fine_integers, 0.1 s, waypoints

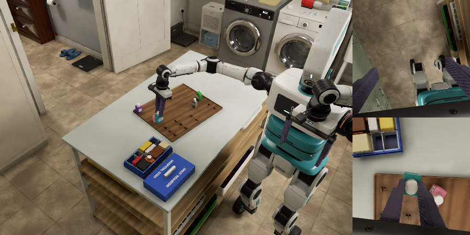R 412 -630 159, 14 -1 -99, -7 -100 0, 24. L 412 156 483, 0 0 -100, 0 -100 0, 128. Base. Camera 1220 379 1259, -51 -55 -66, -74 67 1
41211,-62963,15890,31301,-1141,2267,2419,41198,15579,48261,31416,25,10,12800,0,0,0

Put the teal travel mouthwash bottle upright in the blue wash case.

43919,-61363,16006,31323,-82,2268,0,41226,15581,48257,31410,17,4,12800,70,-1,2
